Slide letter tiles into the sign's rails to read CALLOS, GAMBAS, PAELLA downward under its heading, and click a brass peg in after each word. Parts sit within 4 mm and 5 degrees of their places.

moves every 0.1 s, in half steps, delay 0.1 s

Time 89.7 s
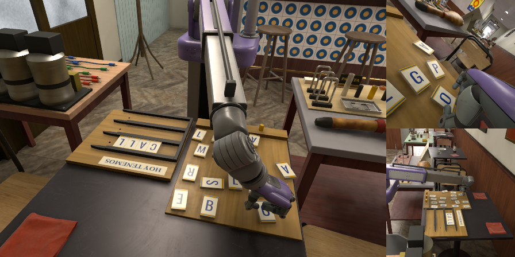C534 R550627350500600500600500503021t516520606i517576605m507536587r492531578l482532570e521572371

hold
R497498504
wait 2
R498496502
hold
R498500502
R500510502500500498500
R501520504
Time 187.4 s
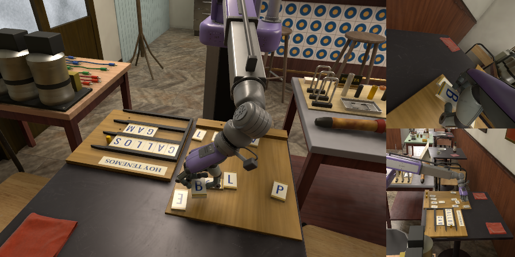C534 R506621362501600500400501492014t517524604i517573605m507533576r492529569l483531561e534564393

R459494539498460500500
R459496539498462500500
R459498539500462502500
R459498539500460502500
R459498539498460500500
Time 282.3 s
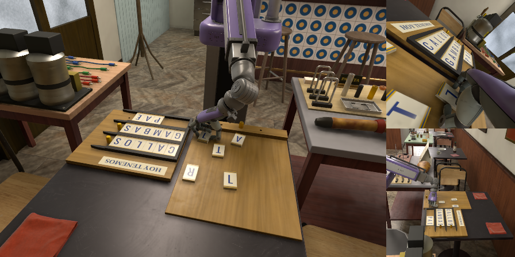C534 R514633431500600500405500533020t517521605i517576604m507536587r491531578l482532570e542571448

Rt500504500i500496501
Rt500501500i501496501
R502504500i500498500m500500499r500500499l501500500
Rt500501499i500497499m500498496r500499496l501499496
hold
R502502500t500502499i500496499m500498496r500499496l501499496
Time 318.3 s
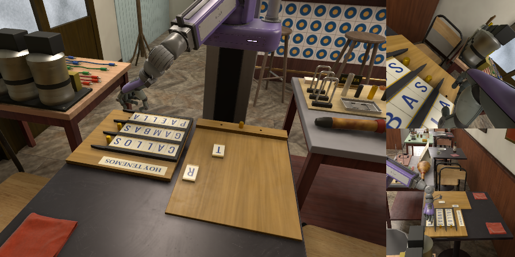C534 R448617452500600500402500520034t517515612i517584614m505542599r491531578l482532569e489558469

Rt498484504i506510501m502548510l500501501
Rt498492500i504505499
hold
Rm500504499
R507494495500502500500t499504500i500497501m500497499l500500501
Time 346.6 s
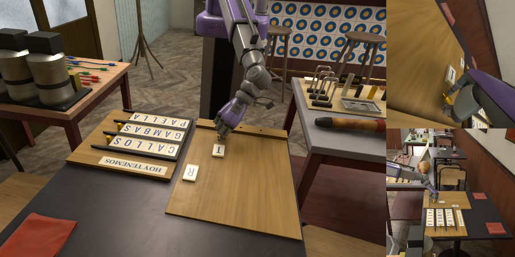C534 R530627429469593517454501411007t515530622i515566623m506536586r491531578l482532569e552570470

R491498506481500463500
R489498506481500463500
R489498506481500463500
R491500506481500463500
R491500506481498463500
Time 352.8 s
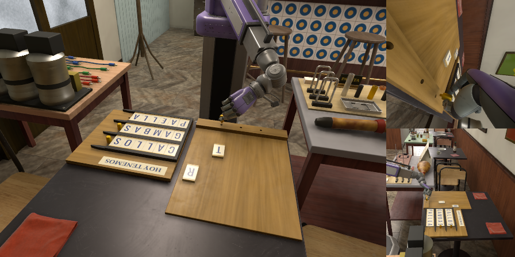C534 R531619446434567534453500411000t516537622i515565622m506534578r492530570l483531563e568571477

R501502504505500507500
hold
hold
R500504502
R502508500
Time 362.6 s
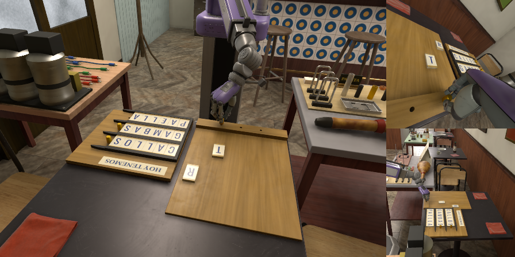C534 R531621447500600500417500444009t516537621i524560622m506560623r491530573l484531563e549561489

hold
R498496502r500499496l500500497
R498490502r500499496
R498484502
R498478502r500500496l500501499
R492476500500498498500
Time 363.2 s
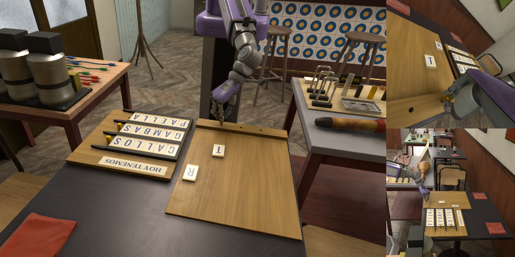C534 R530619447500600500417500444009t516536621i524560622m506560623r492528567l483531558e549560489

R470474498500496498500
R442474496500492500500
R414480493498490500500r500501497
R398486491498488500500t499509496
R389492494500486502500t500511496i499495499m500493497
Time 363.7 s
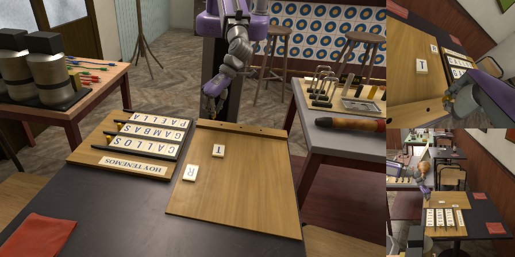C534 R520614446501600500420501440009t516536621i524560622m506560623r492528565l483531556e539555489

R386496497500484502500t500513495
R385500501498486502500i499494498m500492496
R383500503498486500500
R386500508500486500500
R385500513500484502500
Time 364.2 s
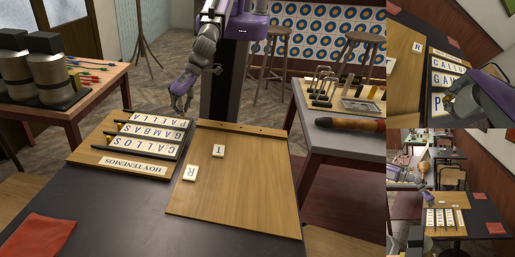C534 R491613445501600500428501430008t515536621i524559622m506560622r492529564l483531556e514555490

R386500520500484502500
R387500522500484502500
R390500527500484502500
R392500529500484502500
R398504530500486500500
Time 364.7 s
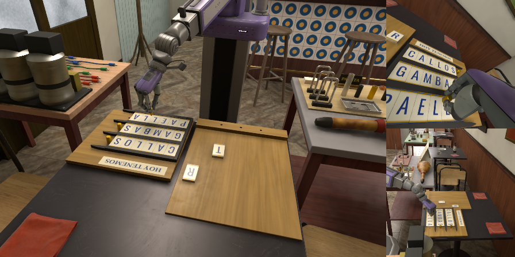C534 R462613450501600500439501421008t515536621i524559622m506560622r492529564l483531556e487555495

R411510527500488500500
R436516522500492502500
R462518515500494502500
R484518507
R495516503t500508497i499497499m500495498
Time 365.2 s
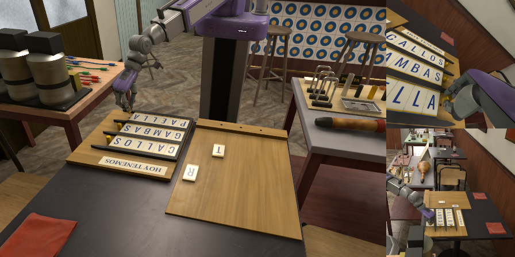C534 R442617456501600500447500415008t515536621i524559622m506560622r492529564l483531556e468559500

R500512502
R502508502
hold
hold
R500498500
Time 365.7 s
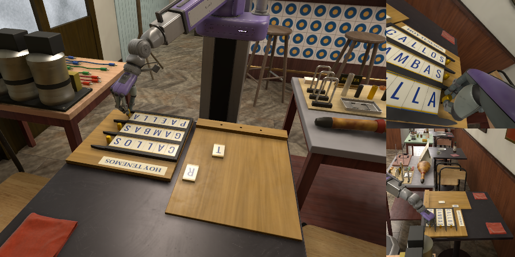C534 R441620456501600500447500415009t515536621i524560622m506560622r492529564l483531556e468561500

hold
hold
R502498500
hold
R500498500
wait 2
R501502504
R501506504
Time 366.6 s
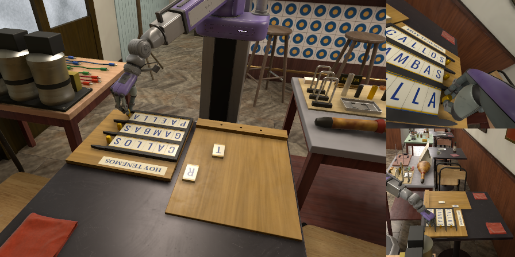C534 R441620456501600500447500415009t515536621i524560622m506560622r492529564l483531556e468561500

R501506504
R498504502
R498504502
R498504500
hold
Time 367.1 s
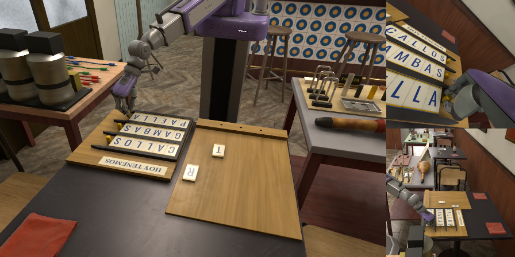C534 R441621456501600500447500415009t515536621i524560622m506560622r492529564l483531556e468563500

hold
hold
hold
R502504502t500510497i499495499m499493497r500500499
R502508502t501513495i499493499m499491496
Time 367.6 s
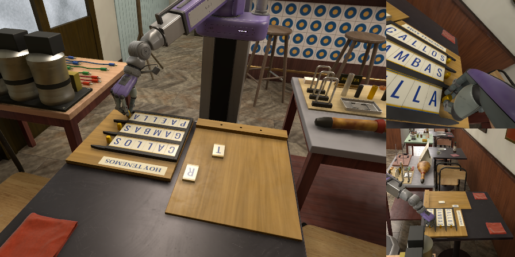C534 R441622456501600500447500415009t515536621i523560622m506560622r492529564l483531556e468563500

R501510504t501515494m499490495
R501510504t501517493i498491498m500489495
R501514504t502519492i498490497m500488495
R502518502t502521491m500488495
R502524502
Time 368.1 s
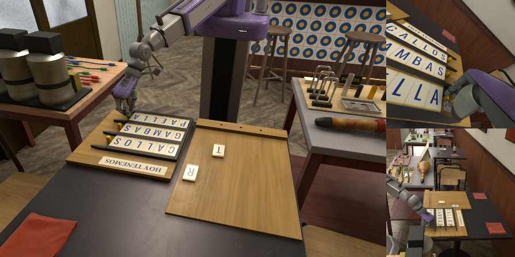C534 R441623457500600500447500415007t515537621i523558622m506559622r492529564l483531556e468564500

R502526502
Rt501520492i498490497
Rt503521490m499489495
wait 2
R500508502
R500500500
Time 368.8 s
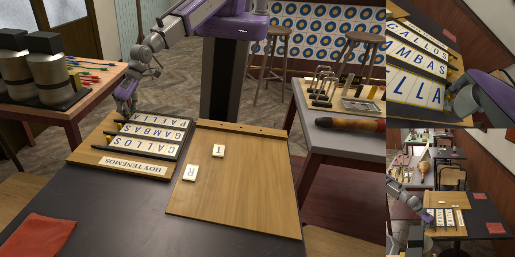C534 R442625457500600499447500415006t516538620i524559622m505560622r492529564l483531556e468566500

R500498500
R500496500
R500494502
Rt501514494i498493498m500491496
Rt501515494
Rt502517493i498491498m500489496
Rt502520491i498489497m500488495
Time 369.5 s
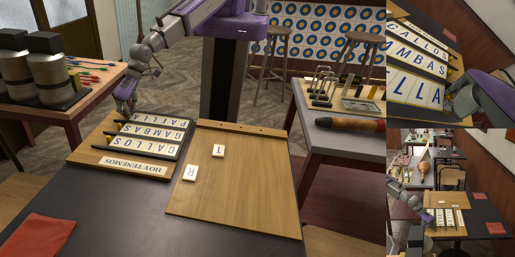C534 R442624457501600500447500415007t516538621i524560622m505561623r492529564l483531556e468565500

Rt502521490
Rt502516493i498492498m500490496
Rt500506498i499498500m500497499r500500499
R500498500t500499500i500501500m500501500r500500499l500500499
Ri500501500r499500500l500500499
R500494502i500501500m500501499r499500500l500500501
R500486502t500500499i500502500m500501499r500500501l500500501
R500480502t500497500i500504501m500503500
R500472502t500496499m500503500
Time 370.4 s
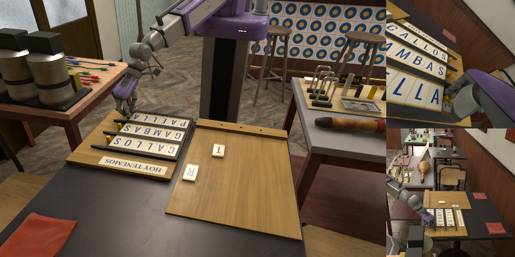C534 R442623457501600500447500415012t516536621i524562623m505563622r492529565l482531556e468564500

R500470500t500497500r500500501l500500502
R500472500t500498501m501500500r500501505l500500505
R500480500t500498501r500501506l500500507
R500488502i499499500l500500510
Rr500501503l500500505
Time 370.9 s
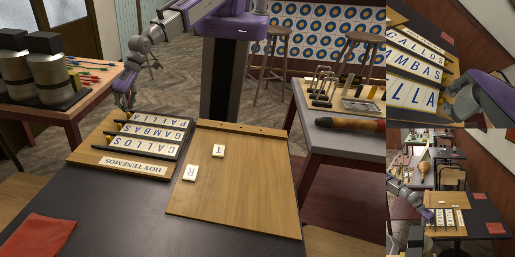C534 R442617457501600500447500415019t515532621i524565623m506565623r492530570l482531562e468559501

Rr499501503
Rr499501503l500501502
R502498500t500498501i500502500m500502501r499501503
R502488500t500494501i500506500m500505501r500501503l500501502
R500472500t500491500i500509500m500509500l500501502
R500452502t500491500i500509500m500509500r500500502l500501502
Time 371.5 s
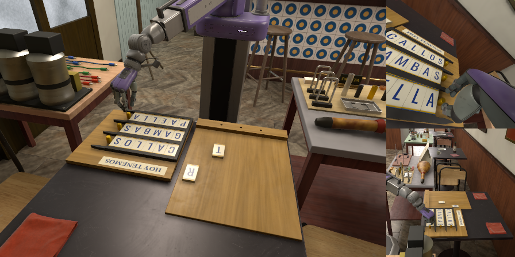C534 R442615457501600500447500415025t515528622i523568624m506568623r491531576l482532567e468558501

R500438502l501500503
R500432502
R500436500
R500450500l500500501
R500464502
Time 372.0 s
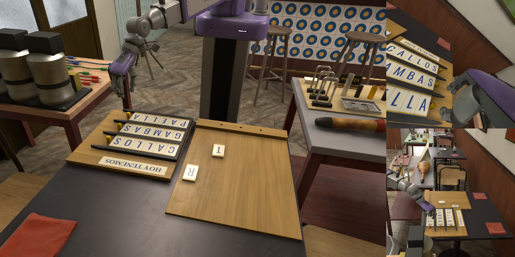C534 R442600457501600500447500415040t515520622i523575623m507575623r491531578l482532570e469546501

R500482502
hold
hold
hold
hold
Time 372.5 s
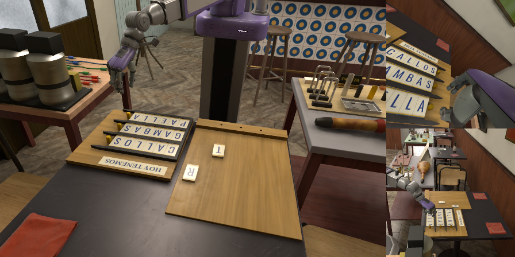C534 R442596457501600500447500415040t515520622i523575623m507575623r491531578l482532570e469542501

hold
hold
hold
hold
hold
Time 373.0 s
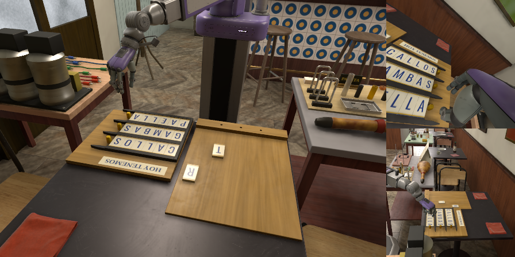C534 R442597457501600500447500415040t515520622i523575623m507575623r491531578l482532570e469542501

done
